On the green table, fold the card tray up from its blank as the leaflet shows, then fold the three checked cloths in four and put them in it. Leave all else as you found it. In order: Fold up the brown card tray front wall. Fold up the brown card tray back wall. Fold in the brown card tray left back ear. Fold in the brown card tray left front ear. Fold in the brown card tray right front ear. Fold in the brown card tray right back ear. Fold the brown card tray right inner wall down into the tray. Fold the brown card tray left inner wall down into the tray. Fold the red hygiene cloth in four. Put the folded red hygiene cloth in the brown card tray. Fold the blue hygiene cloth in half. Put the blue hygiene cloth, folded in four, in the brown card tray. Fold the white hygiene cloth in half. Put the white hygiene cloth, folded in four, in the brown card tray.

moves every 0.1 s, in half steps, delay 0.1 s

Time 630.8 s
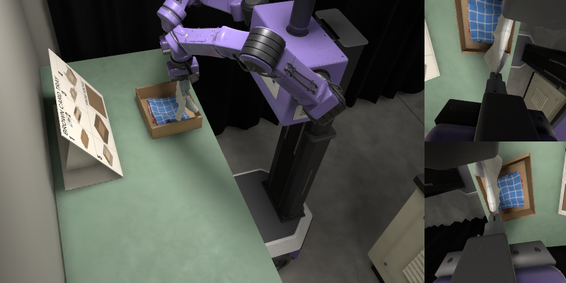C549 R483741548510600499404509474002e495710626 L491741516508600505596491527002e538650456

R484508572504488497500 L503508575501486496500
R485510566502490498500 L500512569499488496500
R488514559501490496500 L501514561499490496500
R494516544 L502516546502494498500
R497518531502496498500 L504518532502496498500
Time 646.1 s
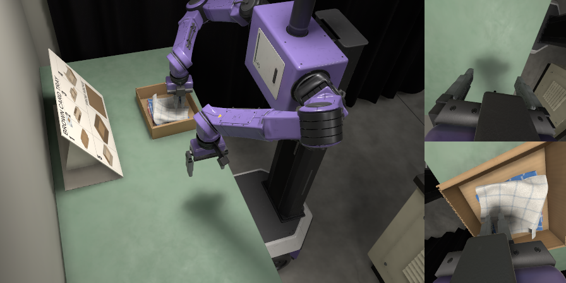C549 R485784543500600500402500481015e501730625 L510761449500600500595500532094e568662407

R500518500
R502520500
R500518500
R500514500
R500508500500498500500
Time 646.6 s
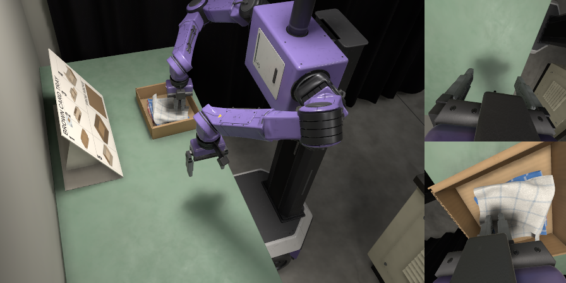C549 R485788542500600500402500481015e502732625 L510761449500600500595500532094e568662407

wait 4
R500500500
hold
hold
R499500504500498500500
R497500507500496500500
R494500511500492500500
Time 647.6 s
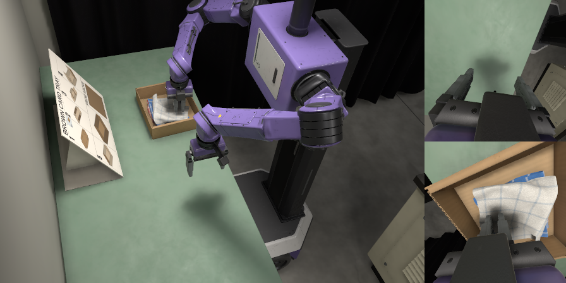C549 R485789542500600500402500480015e502732625 L510761449500600500595500532094e568662407

R494502513500490500500
R494502513500490500500
R494502511500490500500e508500511
Re507504507
R499500504
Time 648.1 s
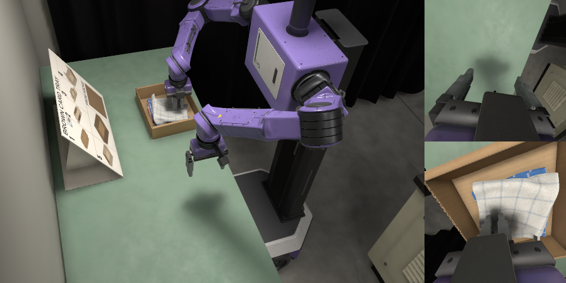C549 R484790545500600500403500474015e503731627 L510761449500600500595500532094e568662407

hold
hold
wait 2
R498500502500498500500
R495500505
R491500508500494500500
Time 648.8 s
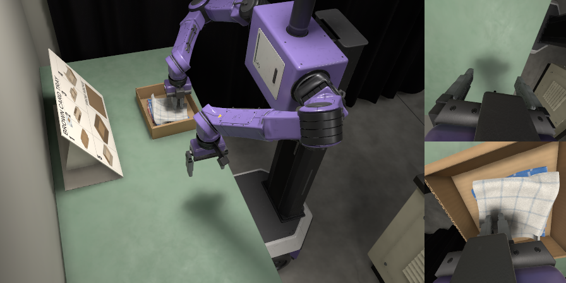C549 R483790546500600500404500472015e504731627 L510761449500600500595500532094e568662407

R492500510500494500500
R490500512500492502500
R488500512500492502500
R488500514500490500500
R486500515500490500500
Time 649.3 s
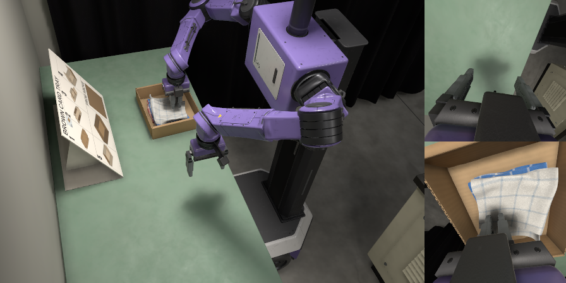C549 R481790548499600500406499467015e504730628 L510761449500600500595500532094e568662407

R486500515500490500500
R486500513500492500500
R488500510500492500500
R490500510500494500500
R492500510500494500500
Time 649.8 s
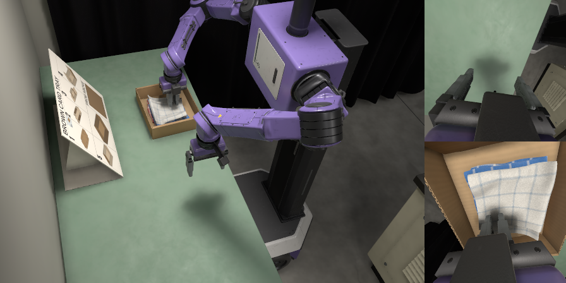C549 R478790551500600500408500461015e505728630 L510761449500600500595500532094e568662407

R493500507500494500500
R495500505
hold
hold
hold
R500480500
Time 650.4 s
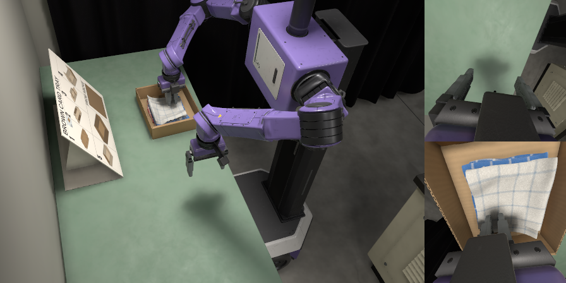C549 R477790552500600500409500458015e505727631 L510761449500600500595500532094e568662407

R500458500500502500515e499490506
R500438502500504500500
R499428506500508500522
R495420515500512500500
R492416524500516500519
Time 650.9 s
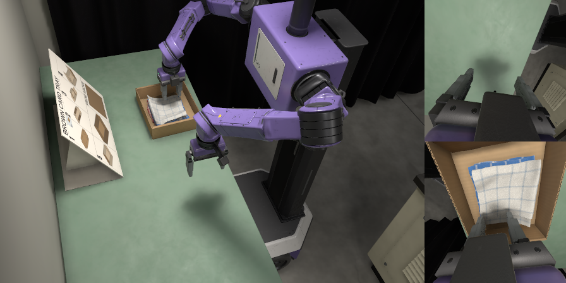C549 R477779553499600500408499461049e505724632 L510761449500600500595500532094e568662407

R487424541
R481436556500508498518
R474450580500504498500
R467460599500504500508
R464472608
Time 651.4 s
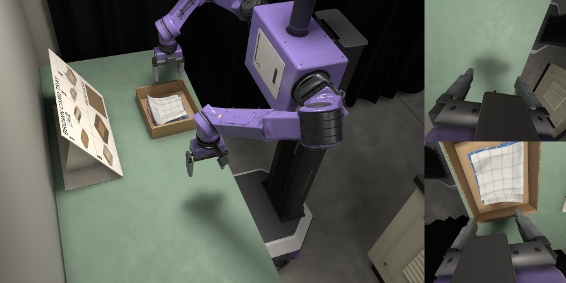C549 R473764564500600499406500467094e508713639 L510761449500600500595500532094e568662407

R464478608
R467484599
R469488591
R472492582
R477494575
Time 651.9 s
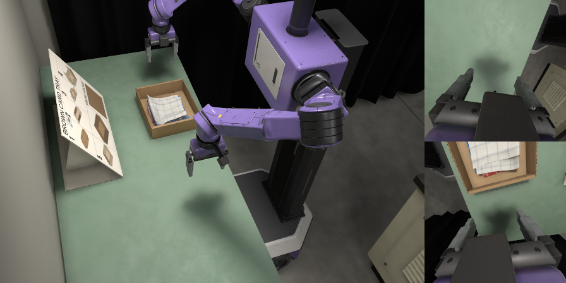C549 R465760586499600499405499468094e521700648 L510761449500600500595500532094e568662407

R478496569
R480498560
R487498539
hold
hold
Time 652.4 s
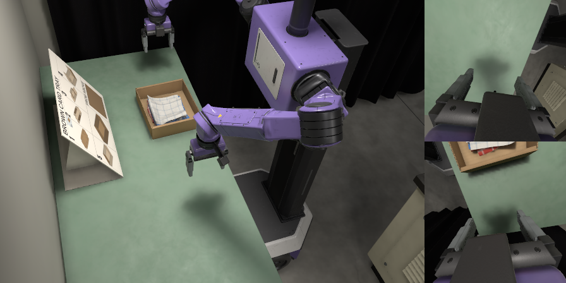C549 R461760598500600499405499468094e527696650 L510761449500600500595500532094e568662407

R500500500
hold
hold
hold
hold
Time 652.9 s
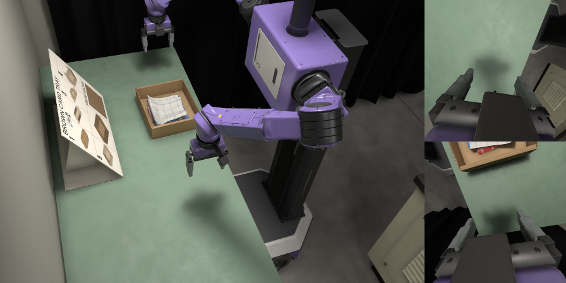C549 R461760599499600500405499468094e527696650 L510761449500600500595500532094e568662407

hold
hold
hold
hold
hold
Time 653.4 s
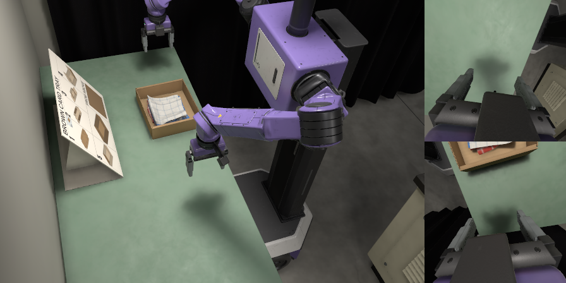C549 R461760599499600500405499468094e527696650 L510761449500600500595500532094e568662407

done
